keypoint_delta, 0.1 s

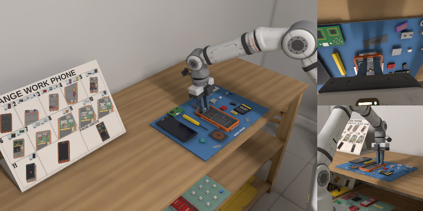R 191 744 1044, 20 98 -4, 70 -11 71, 18. Camera 775, 0 58 82, 100 0 0

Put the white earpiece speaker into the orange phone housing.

R500501500497501497503500503
